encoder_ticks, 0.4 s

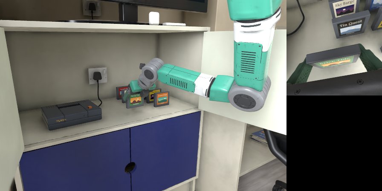R joints 77 33 -96 107 10 -59 32, 560 -41 670, 74 0 -67, 0 -100 0, 89. Torso joints 14. Base. Camera -284 405 941, 83 -49 -27, -51 -86 0
2925,2426,957,3261,2166,1382,2407,89,14,0,0,2048

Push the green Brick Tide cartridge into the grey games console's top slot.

2721,2429,1068,3280,2121,1270,2487,79,14,0,0,2048
